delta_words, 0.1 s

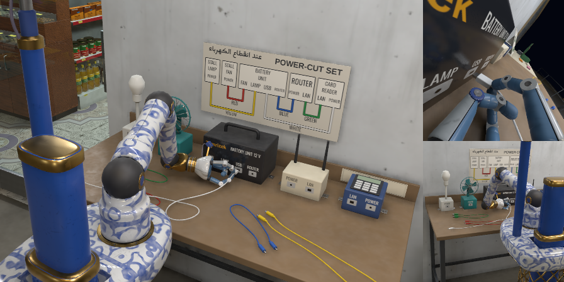R 123 847 1485, 98 11 -15, -14 -7 -99, 14, tips 0 28 101, 8 1 134, -9 1 134. Base. Camera 894, 2 43 90, 100 -4 0

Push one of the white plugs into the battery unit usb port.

R right 1 down 2 away 3 tipaway 1 close 14t500500500i490498494m510499494 B500500500
